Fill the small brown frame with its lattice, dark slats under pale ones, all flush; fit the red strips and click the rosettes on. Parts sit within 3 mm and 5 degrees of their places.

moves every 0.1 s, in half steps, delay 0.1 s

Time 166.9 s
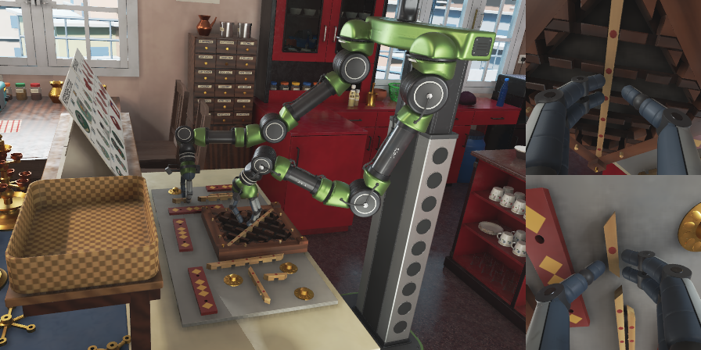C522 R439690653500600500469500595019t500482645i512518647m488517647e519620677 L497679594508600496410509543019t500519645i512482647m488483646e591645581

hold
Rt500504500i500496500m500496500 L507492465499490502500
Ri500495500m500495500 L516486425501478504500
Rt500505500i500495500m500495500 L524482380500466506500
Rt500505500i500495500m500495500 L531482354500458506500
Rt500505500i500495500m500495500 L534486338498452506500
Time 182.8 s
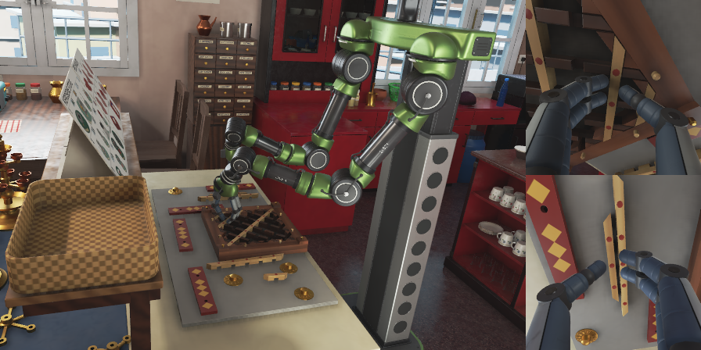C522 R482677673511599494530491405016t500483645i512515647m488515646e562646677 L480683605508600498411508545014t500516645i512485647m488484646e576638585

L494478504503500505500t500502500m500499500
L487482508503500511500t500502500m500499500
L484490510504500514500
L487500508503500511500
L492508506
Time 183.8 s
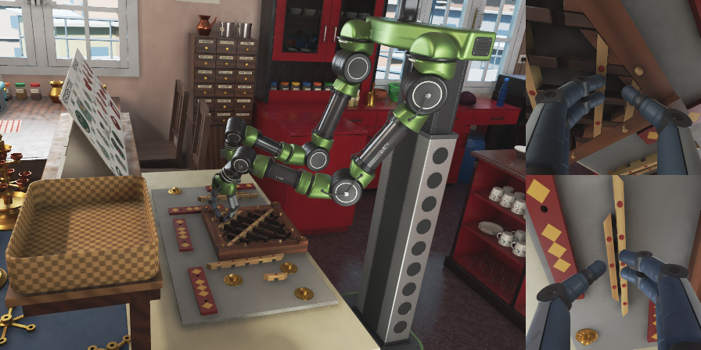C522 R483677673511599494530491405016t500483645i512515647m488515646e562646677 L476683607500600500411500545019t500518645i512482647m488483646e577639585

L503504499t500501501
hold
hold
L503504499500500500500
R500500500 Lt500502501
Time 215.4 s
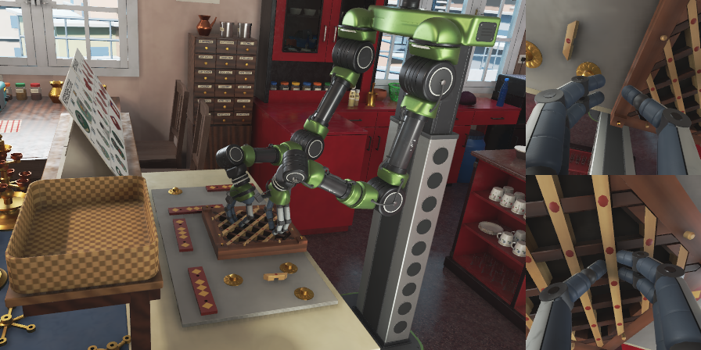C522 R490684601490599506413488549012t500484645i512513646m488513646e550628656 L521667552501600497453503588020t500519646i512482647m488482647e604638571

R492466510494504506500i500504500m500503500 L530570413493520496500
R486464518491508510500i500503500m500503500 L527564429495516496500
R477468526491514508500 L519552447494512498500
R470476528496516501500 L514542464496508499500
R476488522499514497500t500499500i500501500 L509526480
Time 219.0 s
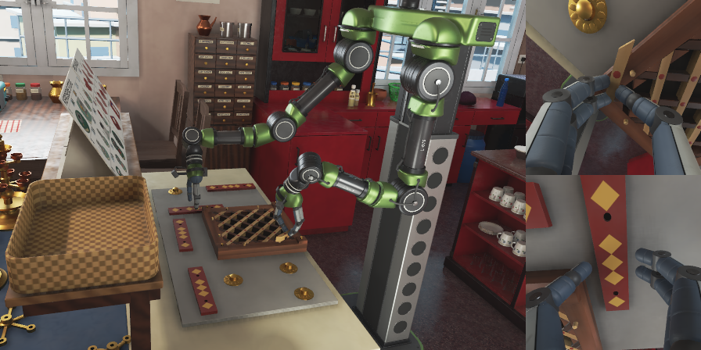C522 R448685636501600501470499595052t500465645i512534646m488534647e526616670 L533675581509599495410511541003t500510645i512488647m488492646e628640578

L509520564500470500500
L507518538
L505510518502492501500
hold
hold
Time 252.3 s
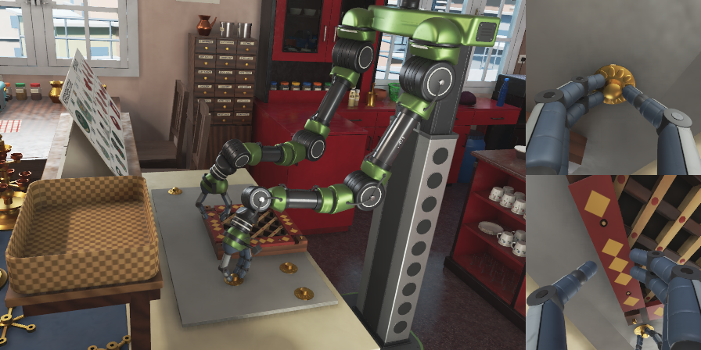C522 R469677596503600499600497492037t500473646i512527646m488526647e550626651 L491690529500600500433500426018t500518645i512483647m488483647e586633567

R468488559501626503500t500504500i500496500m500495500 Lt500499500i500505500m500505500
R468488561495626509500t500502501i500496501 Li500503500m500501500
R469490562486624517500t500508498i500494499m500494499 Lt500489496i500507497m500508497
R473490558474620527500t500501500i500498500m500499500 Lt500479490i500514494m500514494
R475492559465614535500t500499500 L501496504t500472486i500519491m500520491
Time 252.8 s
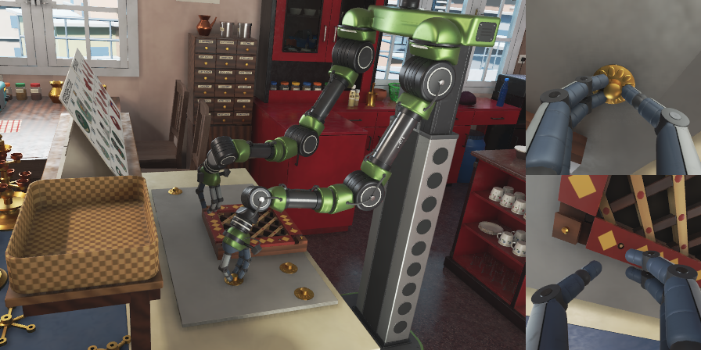C522 R462674608496600495557498418023t500480645i512521646m488520646e543622650 L491690529500600500433500426013t500516646i512486647m488486647e586633567

R477492558456612538500 L498474514500504500500t500474486
R477494558450610536500 L493450529500506500500i500520491m500520491
R475496557445610526500 L481430557500514500500t500476488
R473500558444612518500 L470424585500518500500
R469504562442612504500 L465428600500522500500
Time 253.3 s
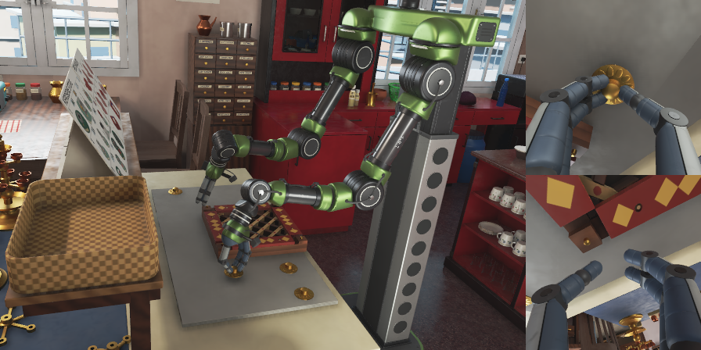C522 R455673621459589479476467408026t500478645i512521646m488521646e548628660 L489681536500600500428500430011t500514644i512486646m488486646e585633569

R469508562443612494500 L464438604500522500500
R469508563441612487500 L468464597500520500500
R468506561442612483500 L472490586500518500500
R468506561444612480500 L478508567500514500500
R468506561445610474500 L484516549500512500500
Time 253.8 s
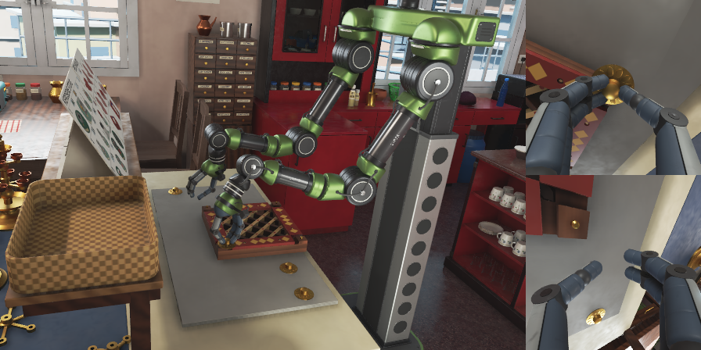C522 R449675632449584481424446464026t500478645i512521646m488521646e544628668 L482674554500600500420500440011t500514644i512486646m488486646e581631574

R468506561447610468500 L493512529
R468506559454610462500 L498506514
R467504557463610452500 L501502504502500501500
R466504552472610445500
R466504552479610441500
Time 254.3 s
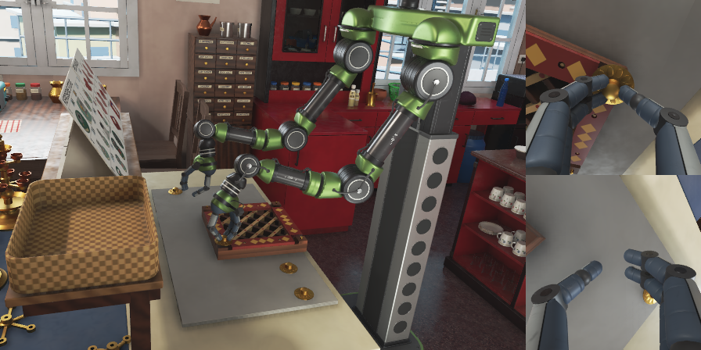C522 R442677644460591490417469547026t500478645i512521646m488521646e533622674 L480676559500600500417500444011t500514644i512486646m488486646e581631575

R469506551486610441500
R468506553490614446500
R469506555493618456500
R469506557495622469500
R471508558498624480500
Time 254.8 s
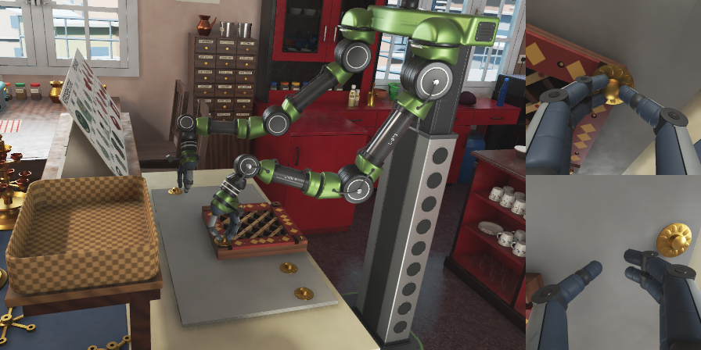C522 R434679657496600500483499599026t500478645i512521646m488521646e519611679 L480676559500600500418500443011t500514644i512486646m488486646e581631575

R470508560499626491500
R471510558499626497500
R471510558499624502500
R470510553501618503500 Lt500477489i500521490m500521490
R474510548501606503500
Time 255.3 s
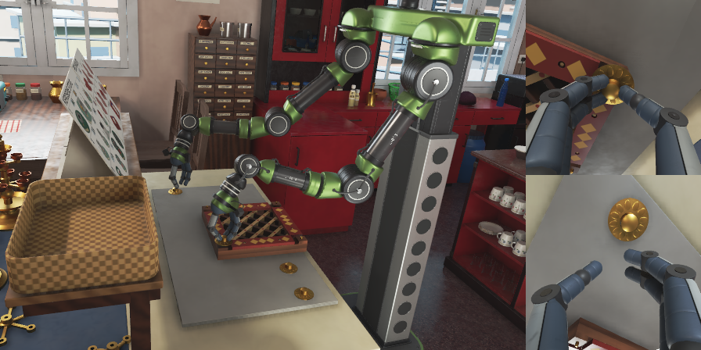C522 R428682669501600500567499575026t500478645i512521646m488521646e525616683 L480676559500600500418500443011t500514644i512486646m488486646e581631575

R478510541501592503500
R483512532501572503500
R488510525501554503500
R493506515501534503500
hold
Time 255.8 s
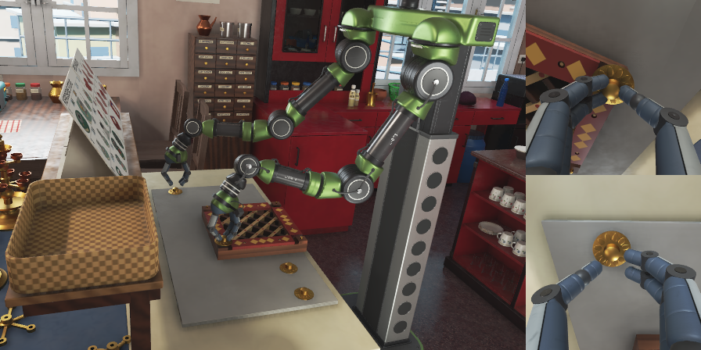C522 R424684676500600499594500534026t500478645i512521646m488521646e526617683 L480676559500600500418500443011t500514644i512486646m488486646e581631575

hold
hold
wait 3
R504498499 L503498499
R505496497
hold
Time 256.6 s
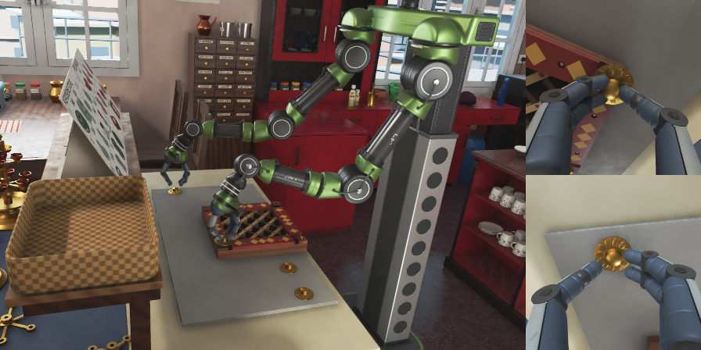C522 R423684676500600500595500530026t500478645i512521646m488521646e527618683 L480676559500600500418500443011t500514644i512486646m488486646e581631575

hold
hold
L499500496
L497502495
L497506495
L499512496
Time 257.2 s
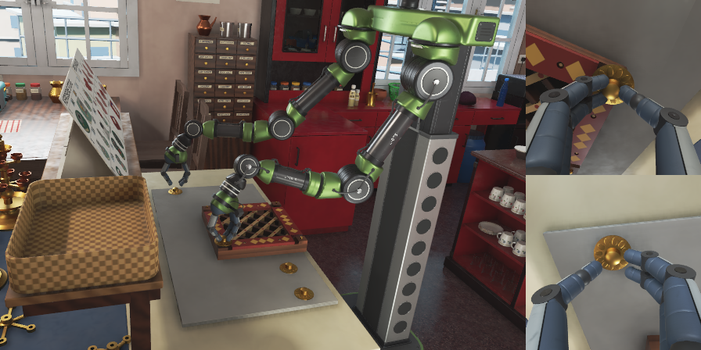C522 R423684676500600500595500530026t500478645i512521646m488521646e527618683 L480677559500600500418500443011t500514644i512486646m488486646e580631575

L501518498
L503522499
L503522499
L503520499
L503524499
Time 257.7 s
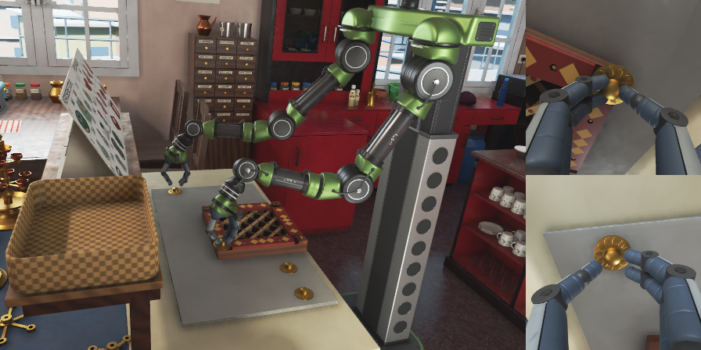C522 R424684676500600500595500530026t500478645i512521646m488521646e527618683 L480679558500600500418500443011t500514645i512487646m488486646e580631575

L504528499
L503528499t500475487i500519492m500519492
L503526499
L504518499
L504508499
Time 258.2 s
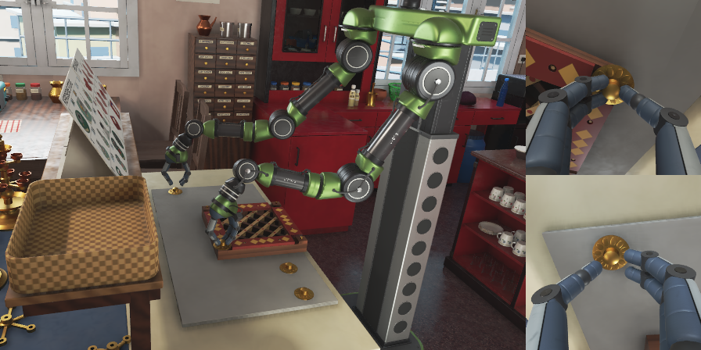C522 R424684676500600500595500530026t500478645i512521646m488521646e526617683 L479680558500600500417500444011t500514645i512486646m488486646e580630575

L504500499
L504492499
hold
hold
hold
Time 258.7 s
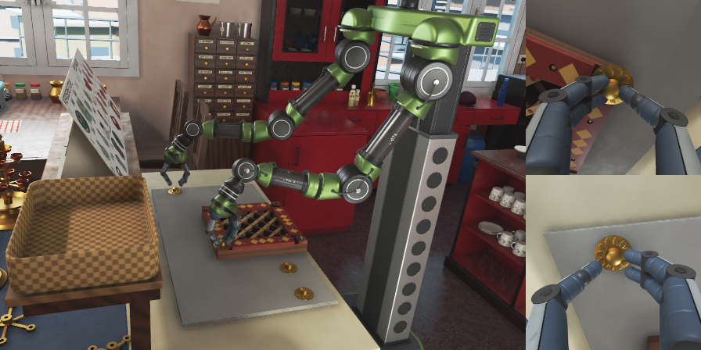C522 R423684676500600500595500530026t500478645i512521646m488521646e527618683 L479679558501600500418501443011t500514645i512486646m488486646e580631575

L504496499
hold
L504496499500500500500
hold
Lt500479490i500517493m500517493
R504506499 Lt500491496i500507497m500507497
R506516500 L504492499497500501500t500501500i500499500m500499500
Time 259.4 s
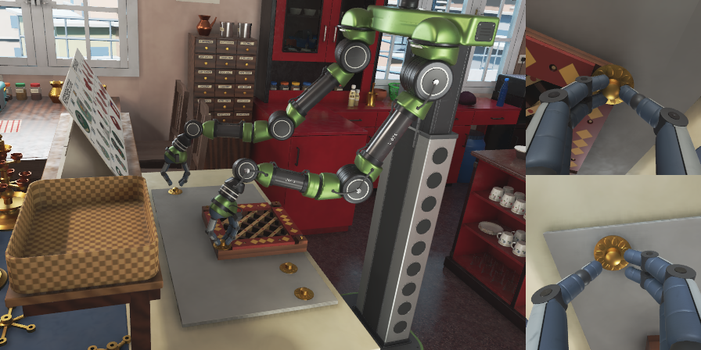C522 R423684676500600500595500530026t500478645i512521646m488521646e527618683 L480679558501600501418501443012t500515645i512487646m488486646e580631575

R507526498 L504490499t500502500i500498500m500498500
R506532500 L503488499499500502500t500502500i500497500m500497500
R504526499500500500500 L503482499t500503500i500496500m500497500
L503476499t500504500i500495500m500495500
L503474499500496500500i500496500
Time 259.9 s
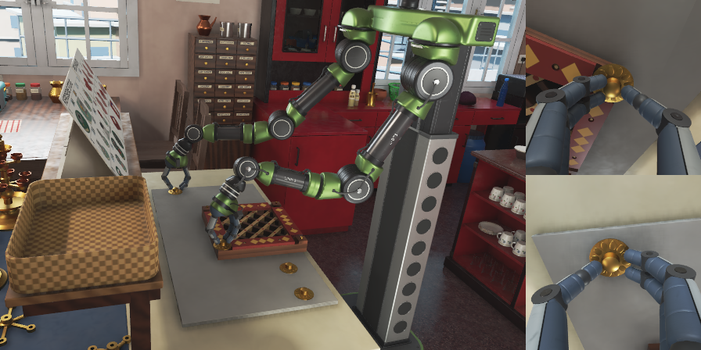C522 R424690676500600500595500530026t500478645i512521646m488521646e526617683 L480677558500600500418500443020t500519645i512483646m488482646e581631575

L505476497500492500500t500502500i500497500
L505484497500490500500
Lt500501500
hold
hold
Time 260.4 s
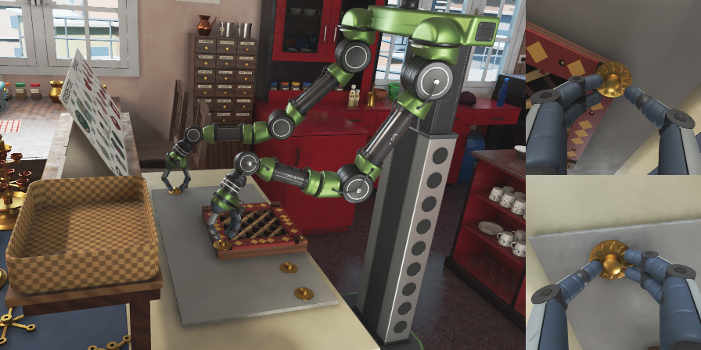C522 R424690676500600500595500530026t500478645i512521646m488521646e526617683 L480674558500600500420500440026t500522645i512479646m488479646e580631575

hold
hold
hold
R501496498
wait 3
Rt500501500i500498500m500498500 L513490494500474500500
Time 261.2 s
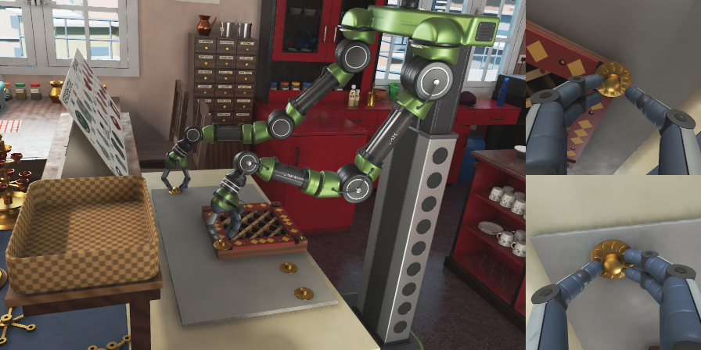C522 R424690676500600500595500530026t500478645i512521646m488521646e526617683 L480674558500600500420500440026t500522645i512479646m488479646e580631575

Rt500504500i500496500m500496500 L523482487500446500500
Ri500496500m500496500 L534480480500416500500
Rt500504500i500496500m500496500 L540486475499398502500
Rt500504500i500496500m500496500 L545492472501386511500
Rt500504500i500496500m500496500 L547496471501382521500
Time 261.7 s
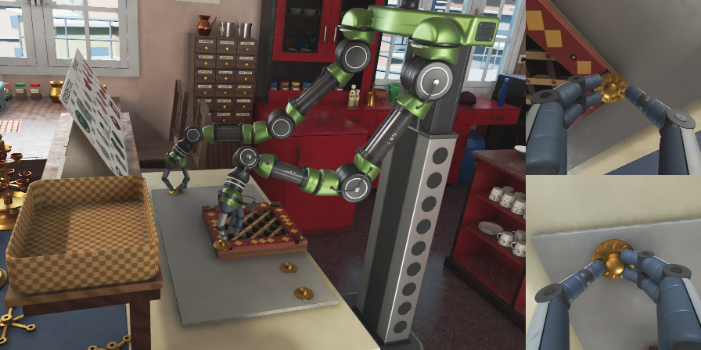C522 R424690676500600500595500530017t500482645i512516646m488516646e526617683 L486671554498600500464500407026t500522645i512479646m488479646e579630576

Rt500499500i500495500m500499500 L547500471503386537500
Rt500504499i500496499m500496499 L549502472505390550500
Rt500515494i500490496m500489496 L548506474510396560500
R505494497t500523489i500485493m500484493 L548506474515398564500
R513476485500498500500t500517492i500488495m500487495 L547508473523400564500
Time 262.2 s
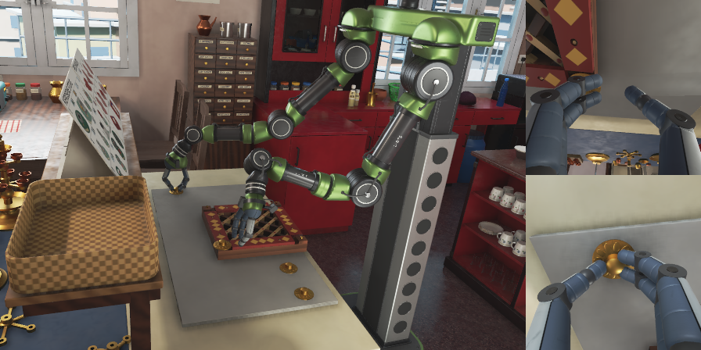C522 R424690676500600500595500530012t500485644i512514646m488514646e526617683 L495672549466594493541508409026t500522645i512479646m488479646e592635576

R526456466500494500500t500517492i500486494m500486494 L547508473531398560500
R548446436500488500500i500485494m500485494 L547508471542398553500
R568446407500482500500t500517492i500484493 L548506469550398548500
R583452388500478500500t500520491i500482492m500482493 L548506469557400539500
R590456378500474500500t500522489i500481491m500481491 L550508470562400535500
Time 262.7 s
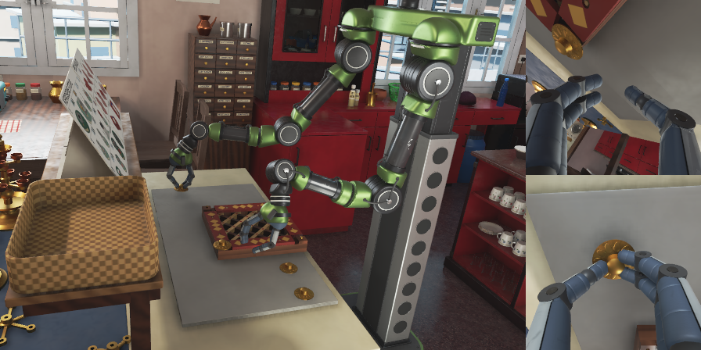C522 R433681663500600500592500538012t500486644i512514646m488514646e536625678 L504673543441579482579551465026t500522645i512479646m488479646e606639575

R591462376501472498500t500523489i500480491m500480491 L548508469566400530500
R591464376501472498500 L547508471567402526500
R588468379499474497500 L547508471568402524500
R583474386498474499500 L547508471568402522500
R575486400498476499500 L547508471570400518500
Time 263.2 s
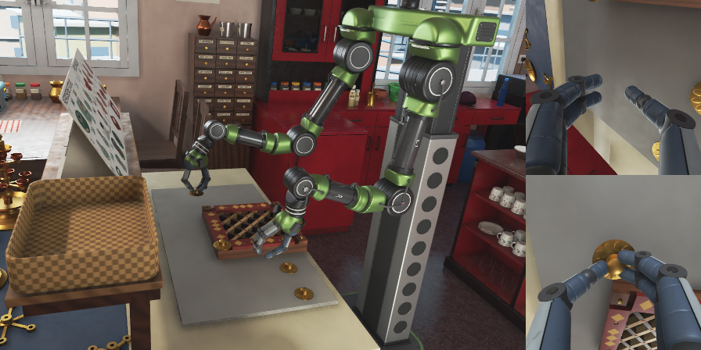C522 R452674637500600500583500555011t500486644i512514646m488514646e548631672 L513675536440577477562562548026t500522645i512479646m488479646e613640575

R563500415500478500500 L545508471569400514500
R548512436500484500500 L545508472569398508500
R536518453500488500500 L543508472568398503500
R521514473 L540508473565398494500
R510506489498496499500 L538506473564398485500
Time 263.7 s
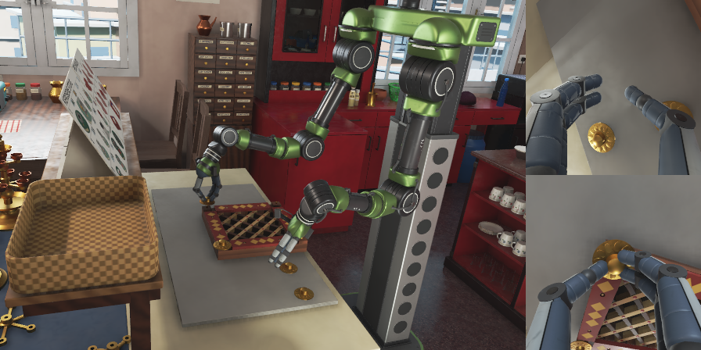C522 R461676624500600501576500565011t500486644i512514646m488514646e554633669 L523677530454586477502527596026t500522645i512479646m488479646e617640575

R503500497 L538506474561398476500
L536506474557396468500
L536508474550394464500
L536508474546392462500
L538510474535388469500
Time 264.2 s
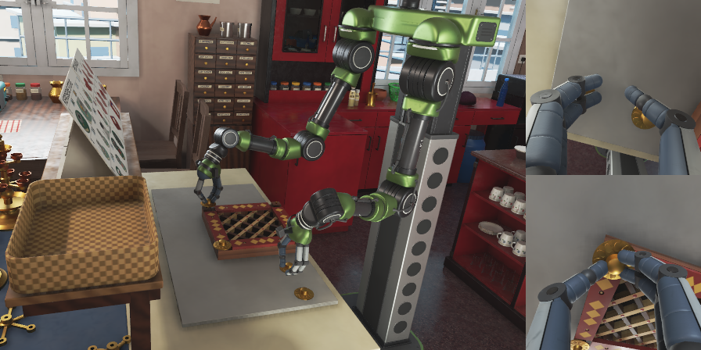C522 R462676623500600500576500565011t500486644i512514646m488514646e554633669 L532680524490599494429498571026t500522645i512479646m488479646e614640572

L540510475526384479500
L542512476514384488500
L541512478506388494500
L538510479501400498500
L533510483500414500500
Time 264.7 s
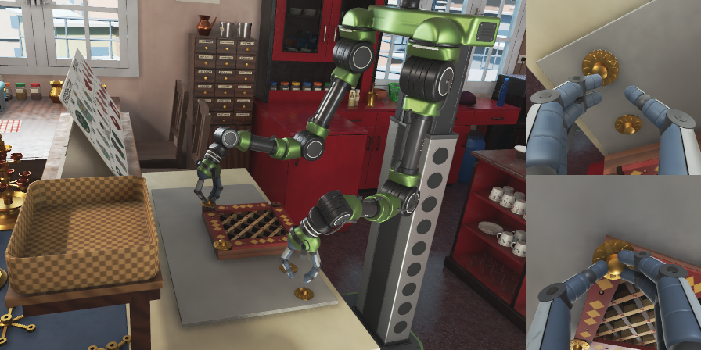C522 R462676623500600500576500565011t500486644i512514646m488514646e554633669 L539682519500600500400500506026t500522645i512479646m488479646e619640576

L526510485499432502500
L518510489497448501500
L511508493498468499500
hold
hold
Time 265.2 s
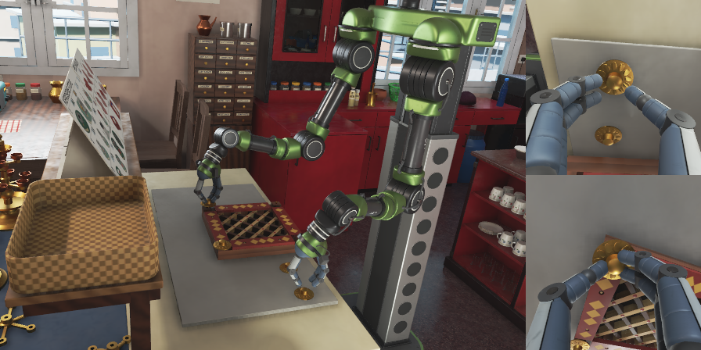C522 R462676623500600500576500565011t500486644i512514646m488514646e554633669 L543684517500600500405500470026t500522645i512479646m488479646e623640580

hold
hold
hold
Rt500522489i500479490
R501500503 L501498503
L501498504
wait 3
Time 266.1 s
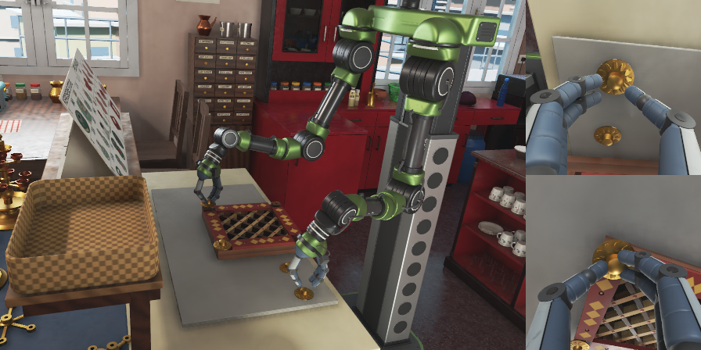C522 R462676623500600500576500565011t500486644i512514646m488514646e554633669 L543684517500600500405500470026t500522645i512479646m488479646e623640580

R498504499
R495508496
R495512496
R499514497 L502500501
R502520501
R502522501
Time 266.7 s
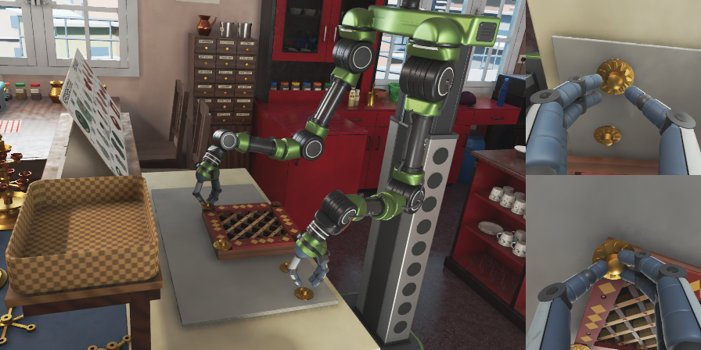C522 R461679623500600500576500565011t500486644i512513646m488514646e553632668 L543684517500600500405500470026t500522645i512479646m488479646e623640580

R501522503
R501524503
R501530503
R501534503t500524488i500481492m500481492
hold
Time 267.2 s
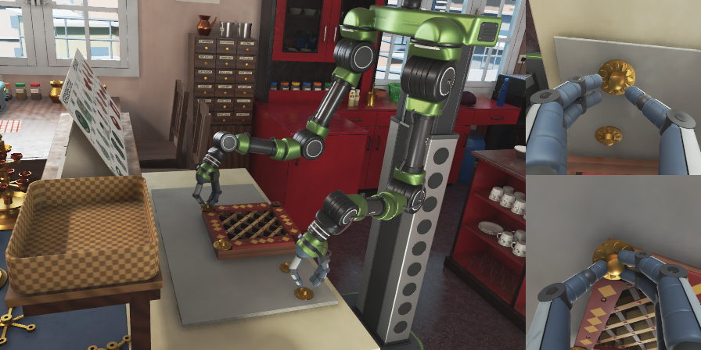C522 R461680623500600500576501565011t500486644i512514645m488514645e552632668 L543684517500600500405500470026t500522645i512479646m488479646e623640580

R503532503
R503522503
R503512503
R503504503
R503498503
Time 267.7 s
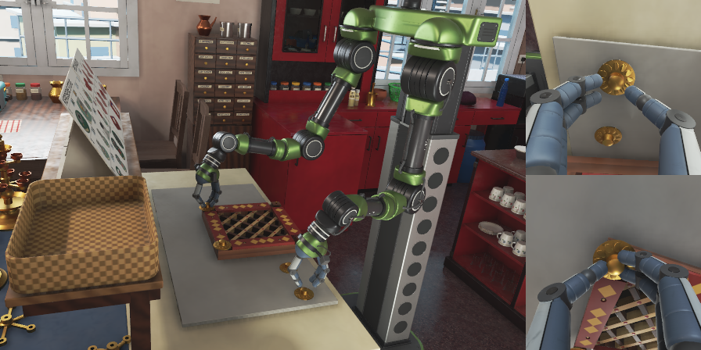C522 R461680622500600500576499565011t500486644i512514645m488514645e552632668 L543684517500600500405500470026t500522645i512479646m488479646e623640580

R503496503
hold
hold
hold
Rt500512495i500490497m500490497 L504506501
Rt500501500i500501500m500500501 L504516501
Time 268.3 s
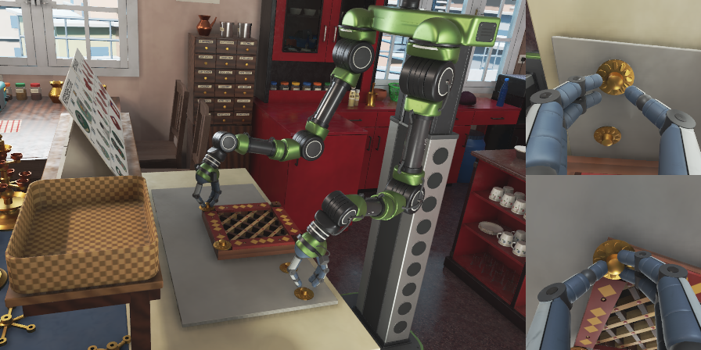C522 R461679623500600500576500565012t500485644i512513646m488514646e553632668 L543684517500600500405500470026t500522645i512479646m488479646e623640580

R503494503t500499500i500502500m500502500 L504528501
R501492503t500498500i500503500m500503500 L502534501
R501482503t500498499i500504499m500504499 L502526501
R501474504t500498499i500503500
R496470513500502500500i500503500m500503500
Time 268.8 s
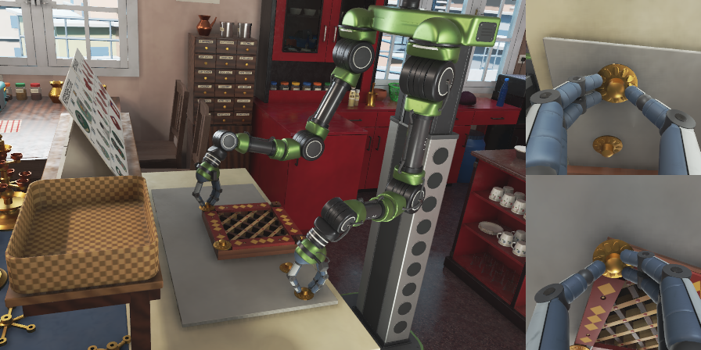C522 R461677623500600500576500565020t500481644i512518646m488518646e553632669 L543690517500600500405500470027t500523645i512479646m488479646e624640580

R492472525500504500500t500498501i500503501m500503501
R493480523t500498501
R495490515500504500500t500498501
Ri500501500m500501500
Rt500498500i500501500
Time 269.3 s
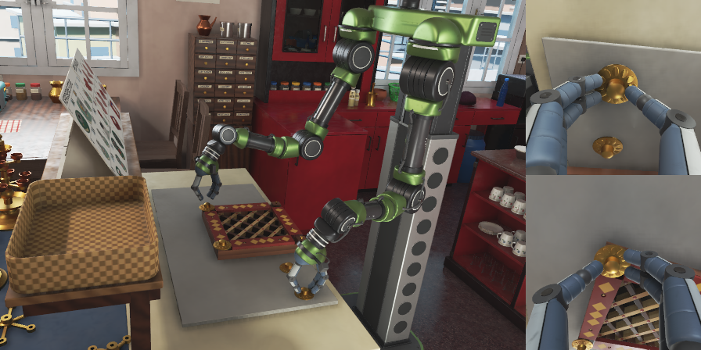C522 R459674626500600500577500563025t500479645i512520647m488521647e552632669 L543690517500600500405500470027t500523645i512479646m488479646e624640581

Rt500499500
hold
R496496518500502500500 Lt500496500i500504500m500505500
R482492549500508500500 L502500501499500502500
R465488588500514500500 Lt500496500i500504500
R453486619500520500500 Lt500496500i500504500m500505500
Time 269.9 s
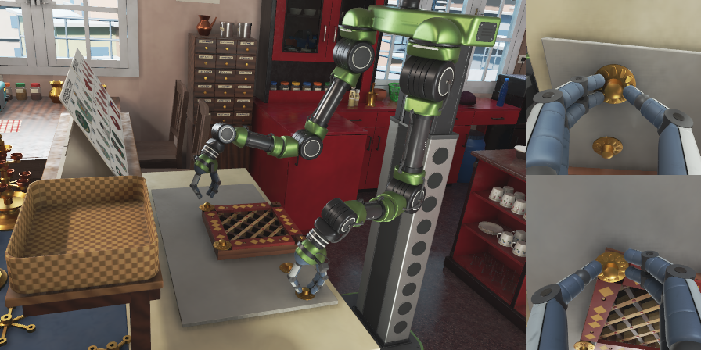C522 R456673635500600500580500559027t500478645i512521647m488521647e551632671 L543690517500600500405499470018t500519645i512483646m488483646e624640581

R445490638500522500500 Lt500496500i500504500m500505500
R443494643500524500500 Lt500496500i500504500m500505500
R448498634500522500500 Lt500499500i500499500m500501500
R455502620502518501500 Lt500490496i500506498m500507497
R464506598502514501500 Lt500481491i500514494m500515493
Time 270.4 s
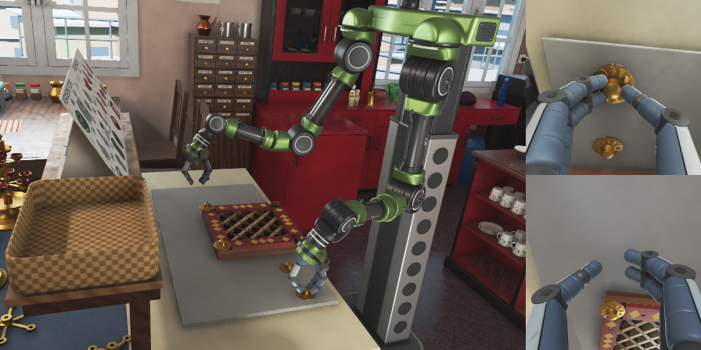C522 R445672660501600499588500547027t500478645i512521647m488521647e546630678 L543690517499600500405499470014t500517645i512485646m488486647e624640581

R471510575502512501500 Lt500475486i500520491m500520490
R482512549 L502486513500502500500t500476488m500520491
R491508527 L502464534500508500500
L502446570500516500500t500478489m500521491
L506440611500528500500
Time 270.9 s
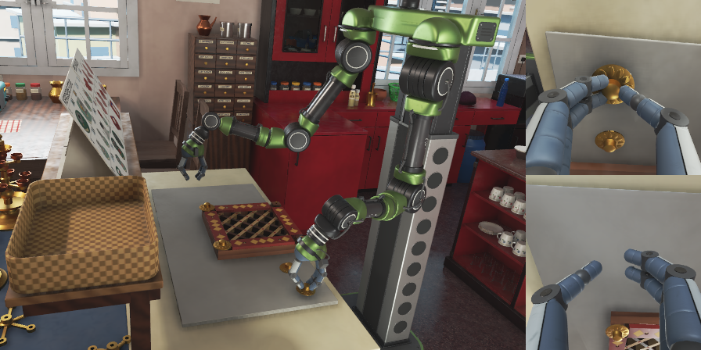C522 R441674670501600500590499543027t500478645i512521647m488521647e543629681 L543686522500600500404499474011t500514644i512486646m488486646e626640582

L508444644500538500500
L510450663500546500500
L509456667502550501500
L507462666503554499500
L507472654503552499500
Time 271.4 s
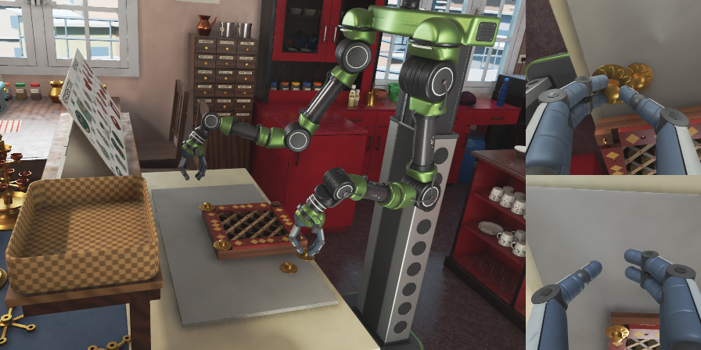C522 R441674671500600500590499543027t500478645i512521647m488521647e543629681 L544675557500600499400500509011t500514644i512486646m488486646e640638586

L508486637503548499500
L507500614502540501500
L507514588502532501500
L504516558502522501500
L503512530
